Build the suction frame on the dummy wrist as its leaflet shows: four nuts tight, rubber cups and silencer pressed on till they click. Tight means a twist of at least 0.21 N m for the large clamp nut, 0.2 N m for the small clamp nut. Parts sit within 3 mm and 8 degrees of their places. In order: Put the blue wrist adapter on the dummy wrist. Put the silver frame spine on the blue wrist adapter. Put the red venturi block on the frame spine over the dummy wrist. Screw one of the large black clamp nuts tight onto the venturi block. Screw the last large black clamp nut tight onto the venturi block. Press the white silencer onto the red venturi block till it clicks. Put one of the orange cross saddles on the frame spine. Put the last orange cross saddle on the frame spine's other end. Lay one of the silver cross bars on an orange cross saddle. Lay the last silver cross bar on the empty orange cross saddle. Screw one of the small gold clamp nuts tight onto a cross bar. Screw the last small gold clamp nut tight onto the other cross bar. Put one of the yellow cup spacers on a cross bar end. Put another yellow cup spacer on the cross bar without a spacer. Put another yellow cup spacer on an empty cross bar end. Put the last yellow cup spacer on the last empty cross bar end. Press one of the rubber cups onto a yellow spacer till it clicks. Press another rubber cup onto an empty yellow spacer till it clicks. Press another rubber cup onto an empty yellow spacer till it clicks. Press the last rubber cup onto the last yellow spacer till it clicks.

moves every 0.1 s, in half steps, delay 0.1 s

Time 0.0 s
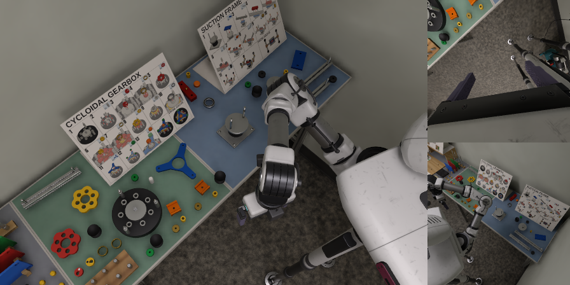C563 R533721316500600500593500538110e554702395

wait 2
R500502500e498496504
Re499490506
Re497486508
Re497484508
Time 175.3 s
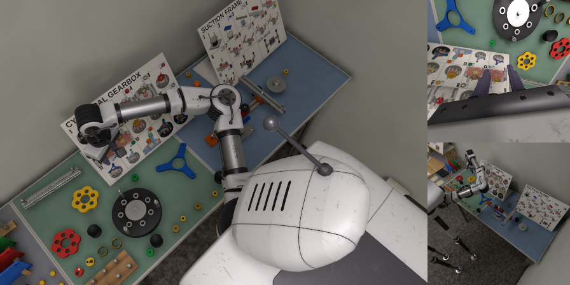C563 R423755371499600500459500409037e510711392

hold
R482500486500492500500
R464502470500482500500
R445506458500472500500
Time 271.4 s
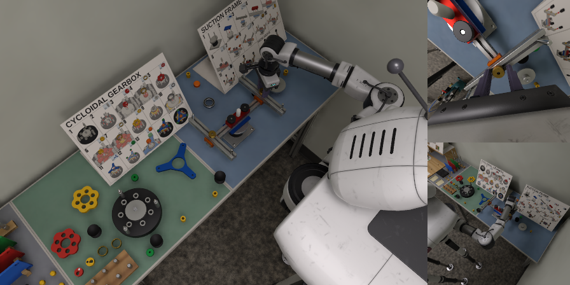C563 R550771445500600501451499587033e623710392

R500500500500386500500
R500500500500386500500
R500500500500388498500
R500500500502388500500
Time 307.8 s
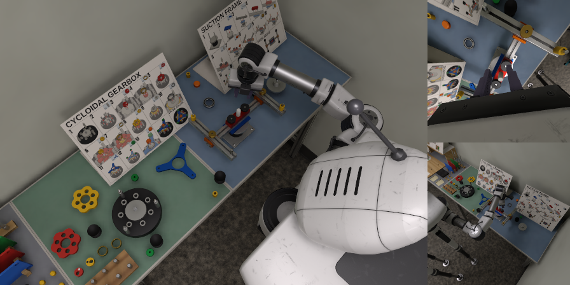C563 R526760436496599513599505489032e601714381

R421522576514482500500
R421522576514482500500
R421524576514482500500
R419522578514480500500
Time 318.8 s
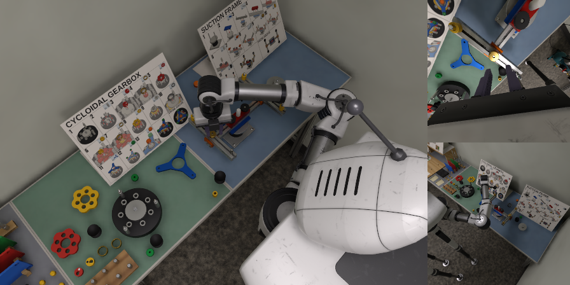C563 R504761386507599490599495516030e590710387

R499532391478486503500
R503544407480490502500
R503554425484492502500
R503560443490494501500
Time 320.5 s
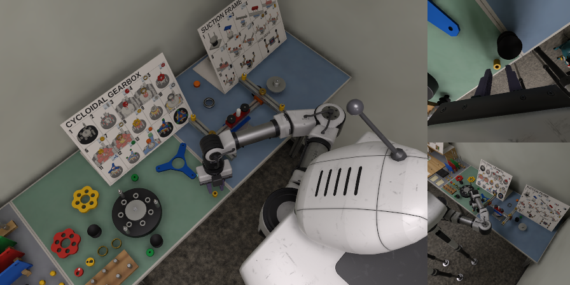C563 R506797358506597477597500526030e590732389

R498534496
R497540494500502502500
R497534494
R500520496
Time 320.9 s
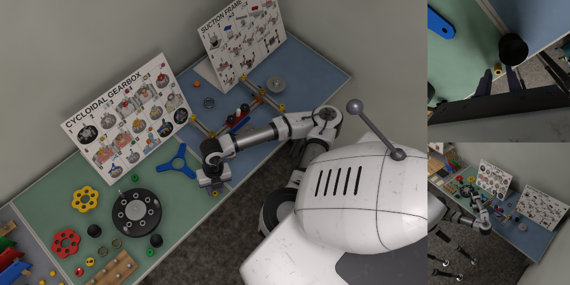C563 R506804357505597477597501525030e590735389

hold
hold
R500500500500500500470
hold
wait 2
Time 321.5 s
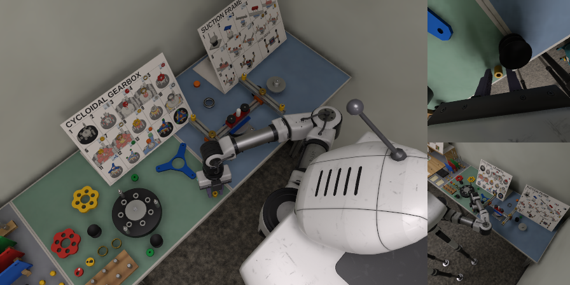C563 R506805357505597477597501525023e590736389

hold
hold
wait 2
R499472506
R496442515
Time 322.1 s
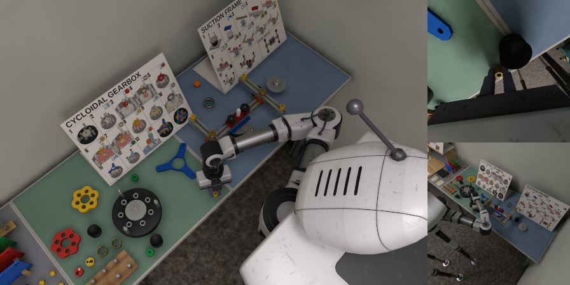C563 R506804357505597477597501525016e590735389

R496414521
R497400523
R503390524500506498500
R513388521500512498500
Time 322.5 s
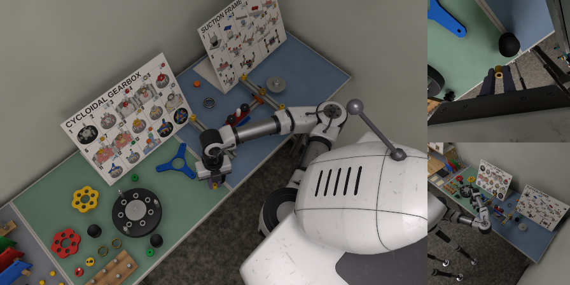C563 R505786361505597477597501525016e591724389

R530392513498520500500
R545400505498526500500
R556416499498534498500
R560432499500538498500
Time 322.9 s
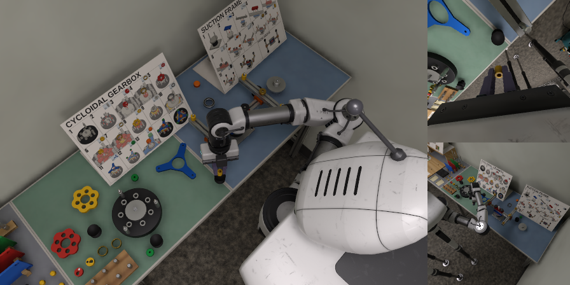C563 R512764363501597476600501509016e602715380

R552448510500540500500
R538460528500540500500
R516474552498540498500
R500488570498540498500
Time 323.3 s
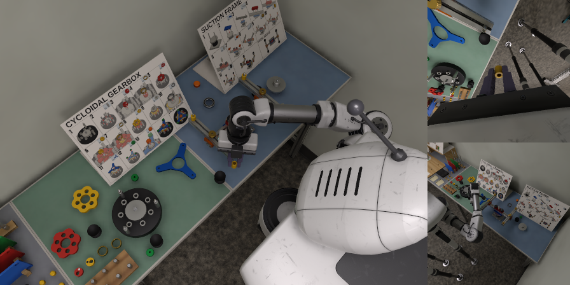C563 R521754367495597477598501481016e613711370

R491504574500536500500
R488518566502528500500
R491532543502518500500
R494540521
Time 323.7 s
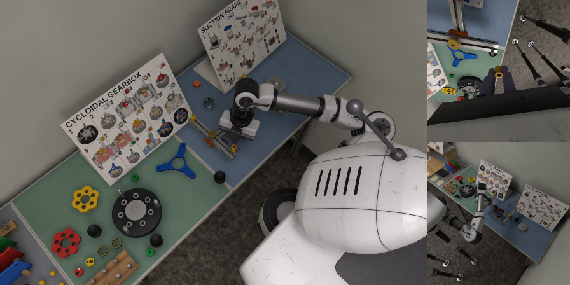C563 R520755381490597478591500459016e611712372

R497530504
hold
hold
hold
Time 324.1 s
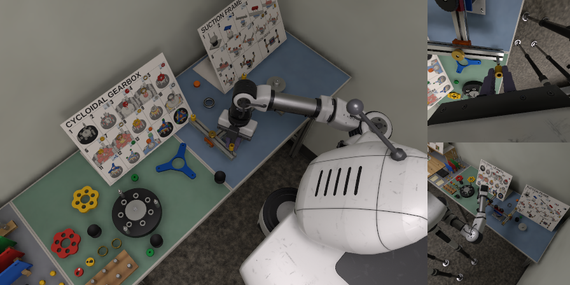C563 R519760382489597478590500457016e612714372

R502502502
R502504504
R502506504
R502506502
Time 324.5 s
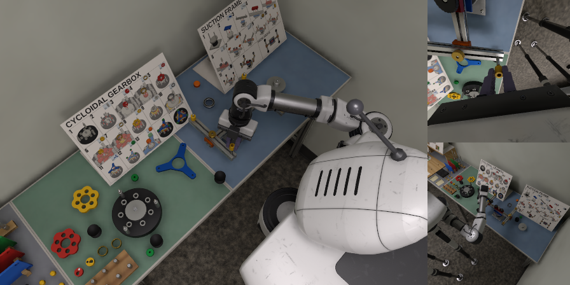C563 R520761383489597478590500457016e612714372

R500510500
R500512500500500502500
R500514500
R500514500
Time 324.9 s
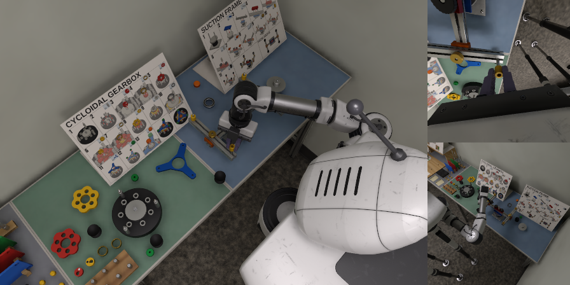C563 R520763383489597478590501457016e612716372

hold
hold
hold
R500516500
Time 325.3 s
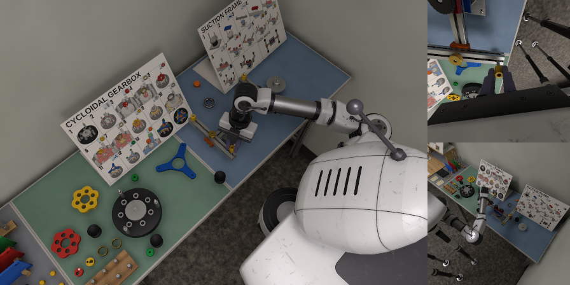C563 R520764383489597478590501457016e612716372

R500532500
R500536500
R500528500
R500514500
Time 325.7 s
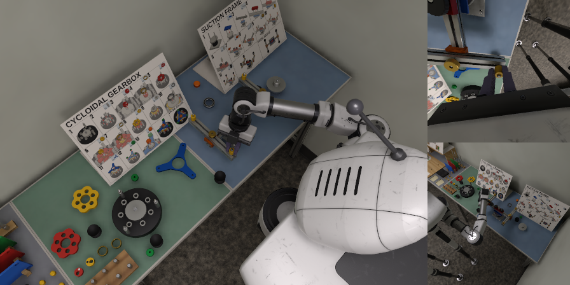C563 R520771383489597478590501457016e613719372

hold
R500500500
hold
R500500500500500500513
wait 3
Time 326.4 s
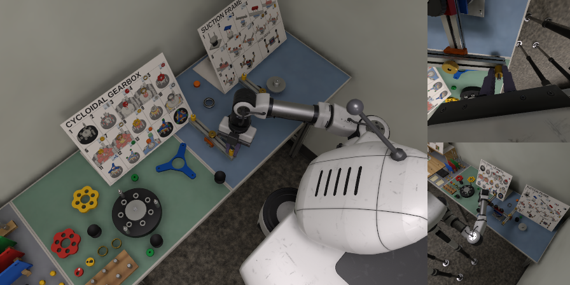C563 R520771383489597478590501457022e613720372

hold
hold
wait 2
R503474508
R508446517
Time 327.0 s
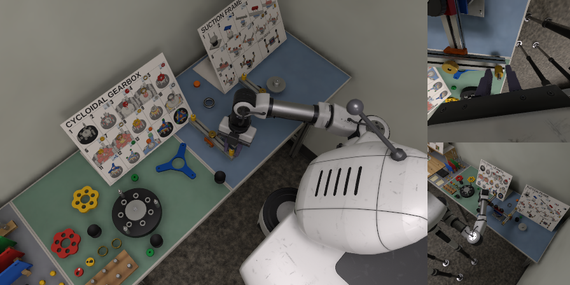C563 R520770383489597478590501457029e613719372

R522434536
R539440558502500498524e505470487
R554462578e510482485
R561484591504500498500e509496489
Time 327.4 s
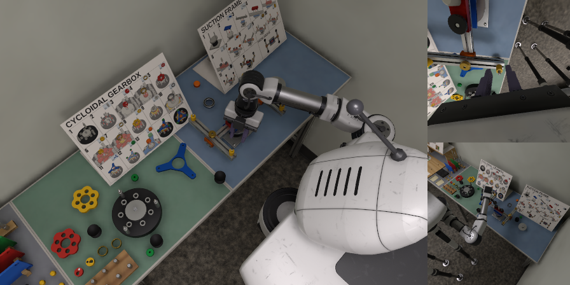C563 R529757396489597479590501457029e614714369

R564498597504500498500e507504493
R566498597504500498500
R564498597506500497500
R562500599506500497500e490472503
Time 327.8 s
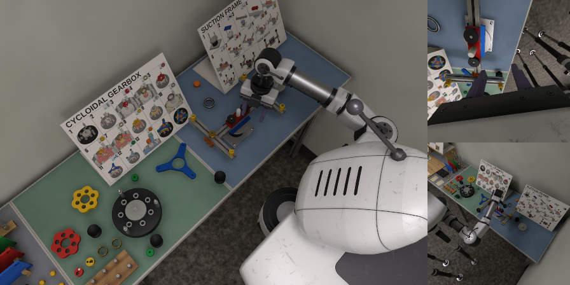C563 R541757414490598482590501457053e615715369

R557500602506500497500e481462510
R553498606506500497500
R543498610506500497500
R534500613506500497500
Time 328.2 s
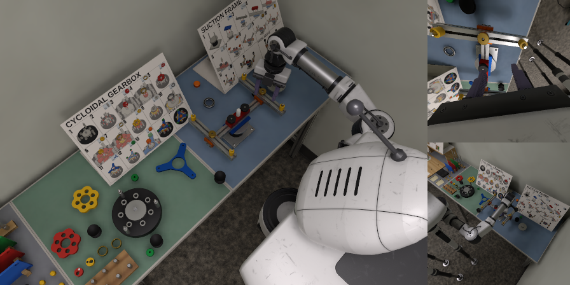C563 R552756435492598484590501457053e610711373

R516502615505500495500
R502506615505500495500
R491524606506500497500
R485548590506500497500
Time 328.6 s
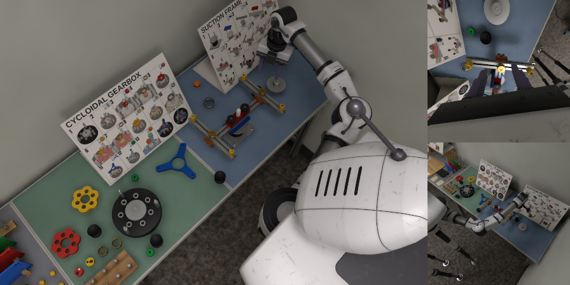C563 R554758458493599487590500457053e595712385

R486564564
R487570540
R490576519504500500500
R493576507
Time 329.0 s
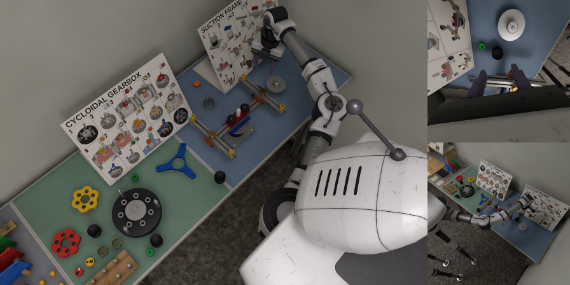C563 R552772467494599488590500457053e587719390

R494576499
R493574495
R495566495
R497556494
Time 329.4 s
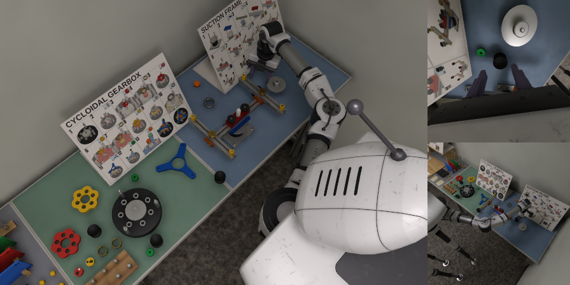C563 R551788467494599489590500457053e589727390

R498532496
R500512498
hold
hold
R500520496
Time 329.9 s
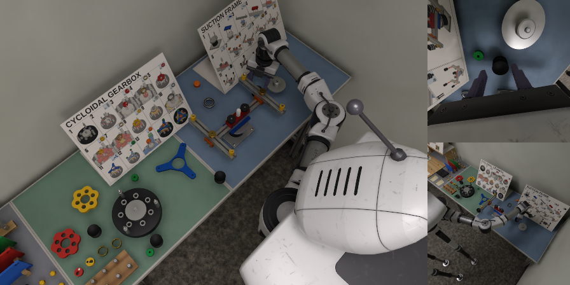C563 R550791466494599489590500457053e589729390

R501542492
R501552490500500498500
R499544492
R500526496
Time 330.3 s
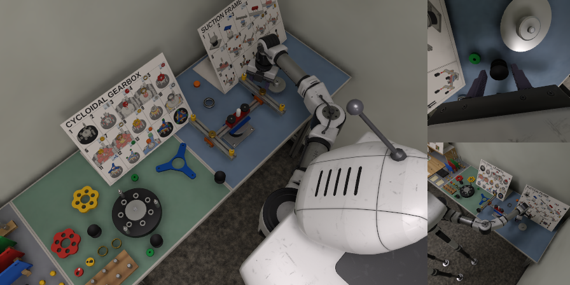C563 R551799465495599489590500457053e590733389

hold
hold
R500500500500500500460
R500500500500500500460
R500500500500500500460
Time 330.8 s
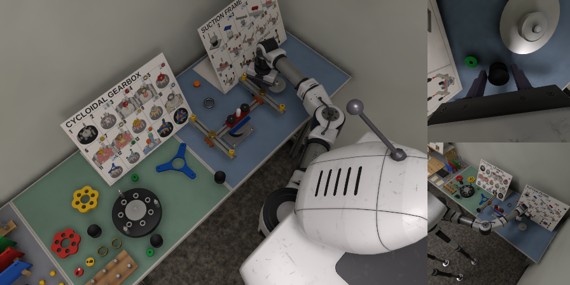C563 R551801464495599489590500457053e590733389

hold
R500500500500500500460
R500500500500500500462
hold
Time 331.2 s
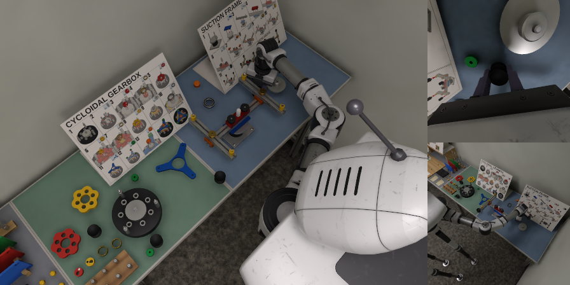C563 R551801464495599489590500457028e590733389

hold
hold
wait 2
R500500500500500500529
hold
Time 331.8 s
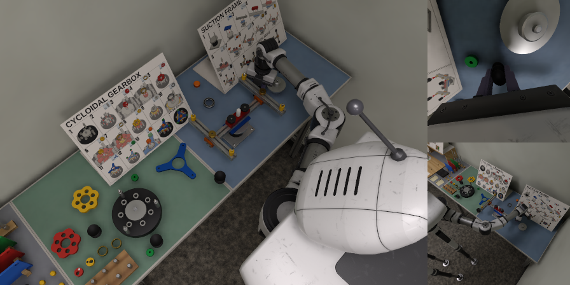C563 R551801464495599489590500457025e590733389

hold
hold
hold
hold
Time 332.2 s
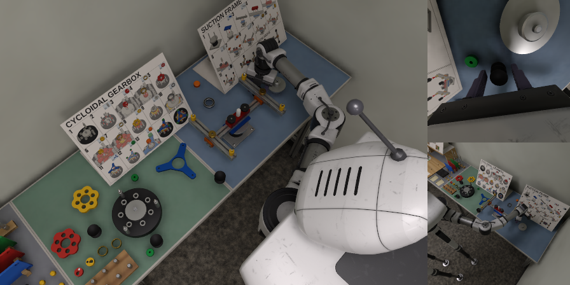C563 R551801464495599489590500457054e590733389

R500490500
R500474504
R503458506
R503452506
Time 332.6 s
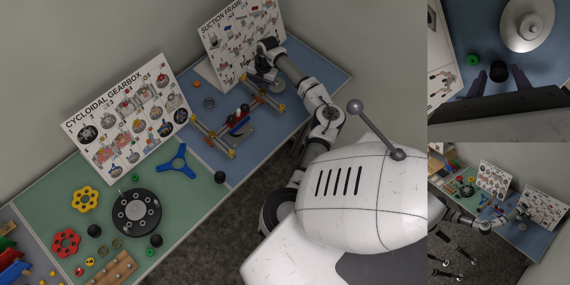C563 R551797465495599489590500457054e590731389

R503452506
R500458504
R500470504
hold
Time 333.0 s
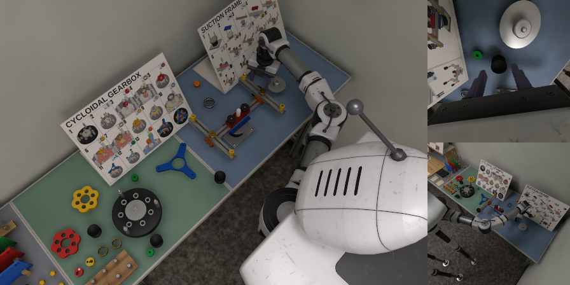C563 R551788466495599489590500457054e590727390

R500496500
hold
hold
R500520498
R498538496
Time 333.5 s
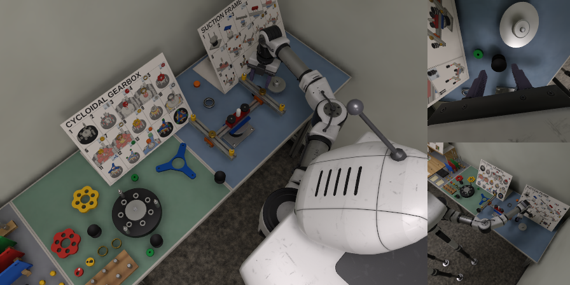C563 R551789466495599489590500457054e590727390

R497548494
R497546494500498500500
R499544494
R499540494
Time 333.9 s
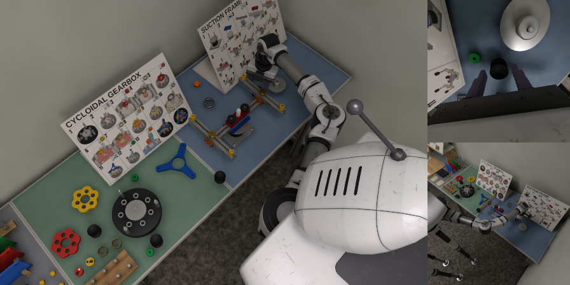C563 R551799465495599489591500458054e590732389

R500524498
hold
R500500500
R500500500500500500460
R500500500500500500460
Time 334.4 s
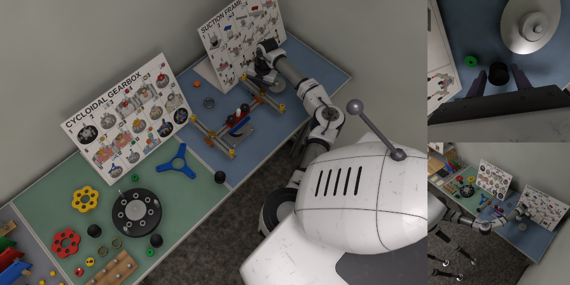C563 R551802464495599489591500458054e590733389

R500500500500500500460
hold
hold
R500500500500500500460
hold
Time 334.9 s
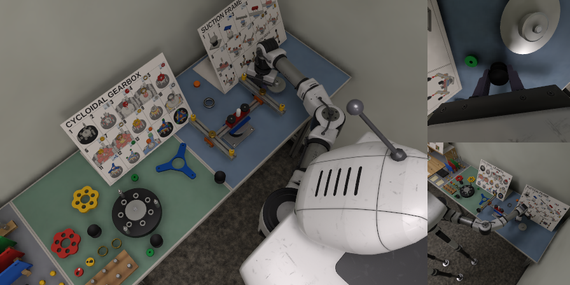C563 R551801464495599489591500458031e590733389

hold
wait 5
R500500500500500500529
hold
hold
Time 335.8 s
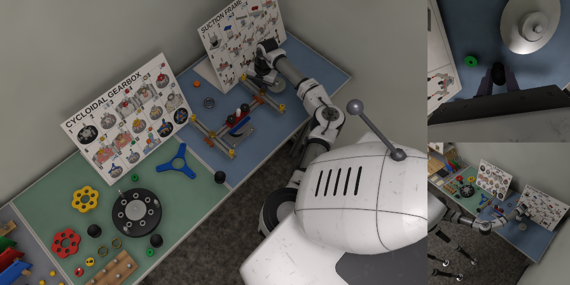C563 R551802464495599489591500458025e590733389

hold
hold
hold
hold
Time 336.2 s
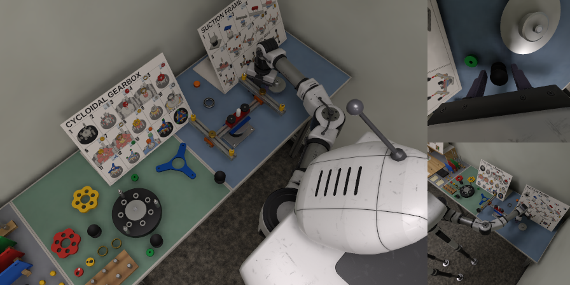C563 R551802464495599489591500458054e590733389

hold
R500490500
R500474502
R503458506
R503452506
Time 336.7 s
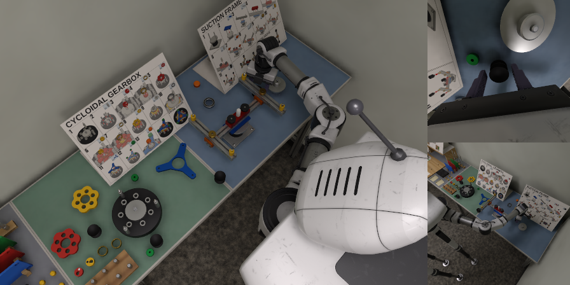C563 R551797465495599489591500458054e590731389

R503452506
R500458504
R500470504
R500486502
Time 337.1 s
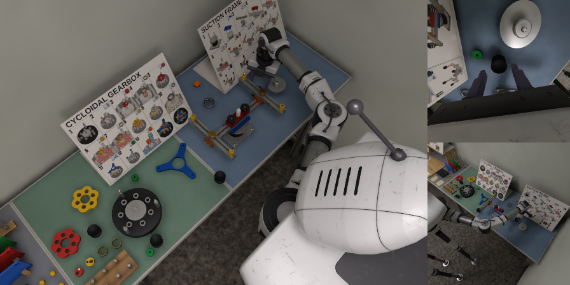C563 R551788466495599489591500458054e590727390

hold
hold
R500518498
R500536496
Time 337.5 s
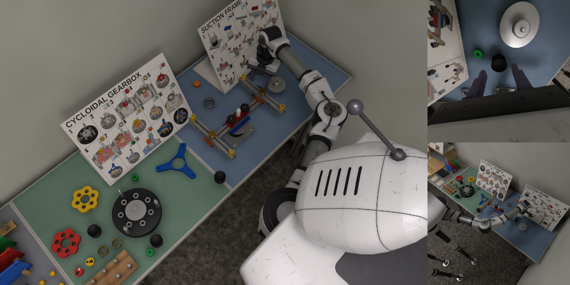C563 R551789466495599489591500458054e590727390

R497548494
R497548494500502500500
R497544494
R500538496
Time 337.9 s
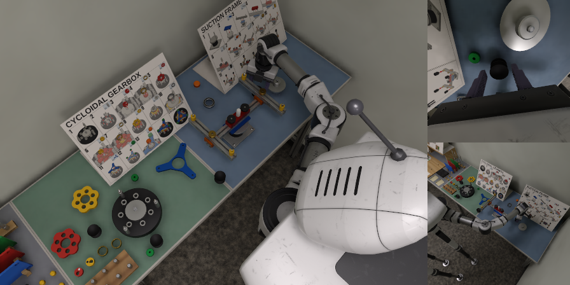C563 R551799464495599489590500457054e590732389

R500522498500500502500
hold
hold
R500500500500500500460
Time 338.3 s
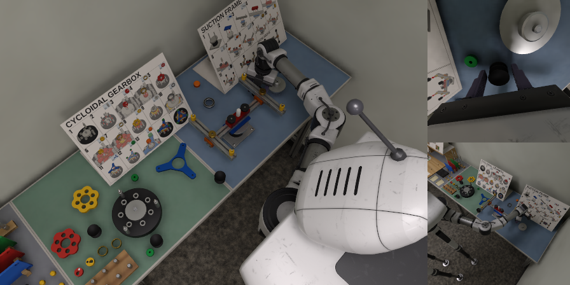C563 R551802464494599489590501457054e591734389

R500500500500500500460
R500500500500500500460
hold
R500500500500500500460
hold
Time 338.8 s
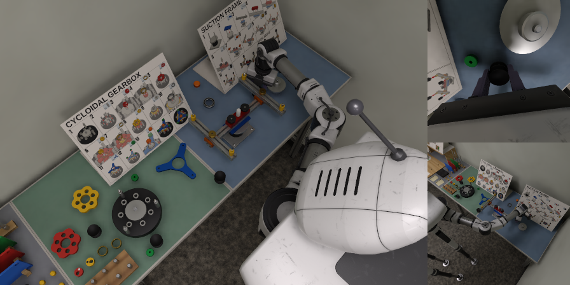C563 R551801464494599489590501457033e591733389

hold
hold
hold
hold
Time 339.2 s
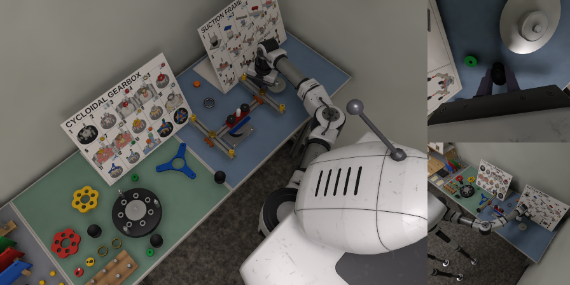C563 R551802464494599489590500457025e591733389

hold
hold
R500500500500500500529
hold
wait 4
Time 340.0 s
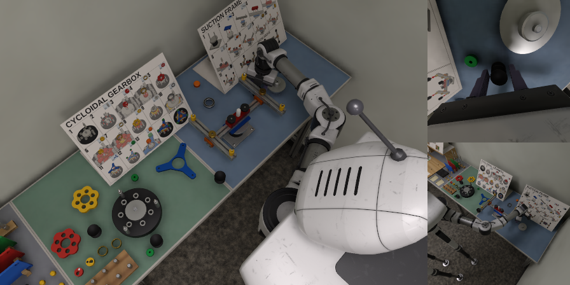C563 R551802464494599489590500457054e591733389

hold
hold
R502490502
R502474504
R503458506
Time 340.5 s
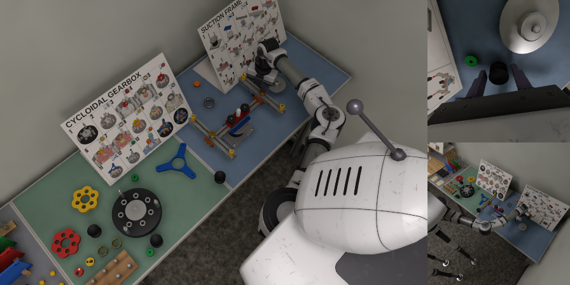C563 R551799464494599489590500457054e591732389

R501452506
R503452506
R502458504
R502470504
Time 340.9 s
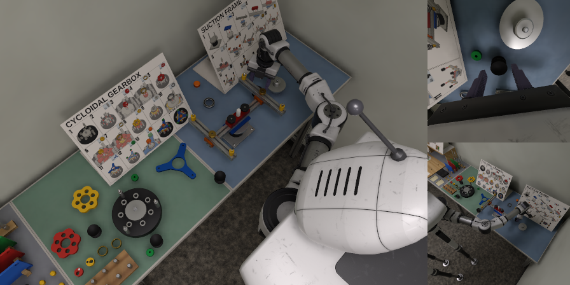C563 R551790465494599489590501457054e590728389

hold
hold
hold
R498518498
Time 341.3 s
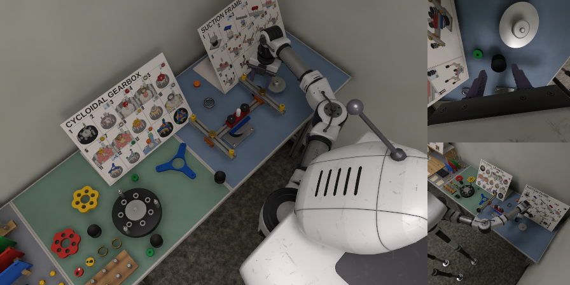C563 R552788466494599489590501457054e590727390

R497536494
R495548493500500498500
R497548494
R498544496
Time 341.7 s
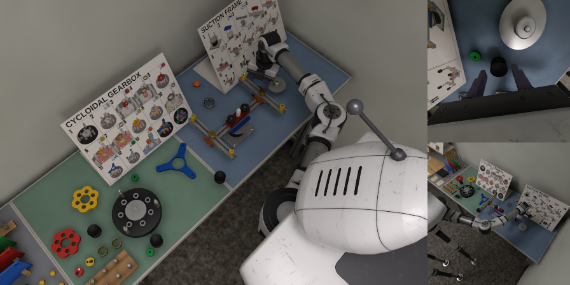C563 R551796465495599489590500457054e590731389

R498538496
R498522498
R500510498
hold
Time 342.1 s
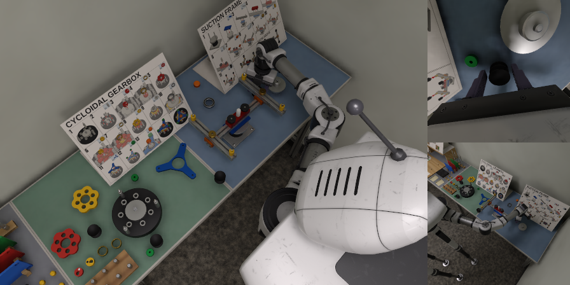C563 R550802464495599489590500457054e590733389

R500500500500500500460
R500500500500500500460
R500500500500500500460
hold
R500500500500500500460
